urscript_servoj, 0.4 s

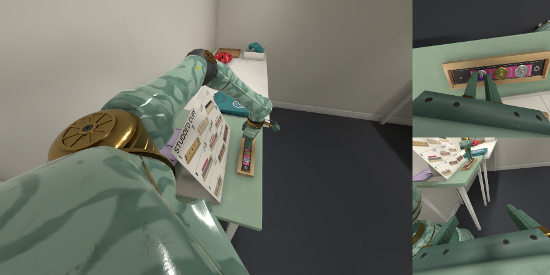R joints -39 41 11 128 -93 53 -94, 276 -215 70, 42 81 -42, 89 -45 3, 110. L joints 105 44 -138 73 128 -61 150, 532 393 42, -1 0 -100, -91 -42 1, 18. Torso joints 330. Base. Head 60 45. Camera 110 71 570, 35 62 -70, 87 -50 0
servoj([-0.6853, 0.7222, 0.1872, 2.2424, -1.6260, 0.9167, -1.6483]) # right
rq_move(0) # right
servoj([1.8271, 0.7690, -2.4040, 1.2761, 2.2322, -1.0661, 2.6258]) # left
rq_move(214) # left
set_torso([0.330])
set_base([0.000, 0.000, 0.0000])
set_head([1.0485, 0.7790])

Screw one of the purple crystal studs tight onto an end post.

servoj([-0.6840, 0.7226, 0.1862, 2.2423, -1.6270, 0.9165, -1.6466]) # right
servoj([1.8273, 0.7580, -2.4206, 1.2644, 2.2498, -1.0534, 2.7576]) # left
rq_move(255) # left
set_base([0.000, 0.000, 0.0003])
